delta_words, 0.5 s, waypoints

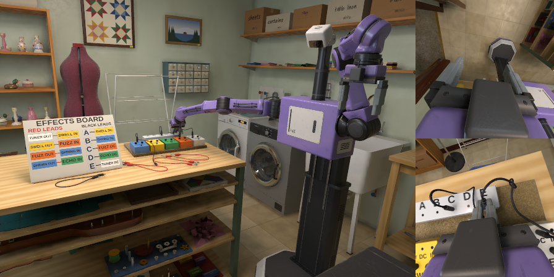R -220 463 1886, -31 74 60, 89 0 46, 11. L 448 110 805, 0 100 0, -51 0 86, 94. Base. Camera 1413, 1 26 97, 100 -3 0

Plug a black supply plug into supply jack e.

R down 11 away 1 ccw 2 close 5 L left 1 away 1 tipaway 0 B500500500
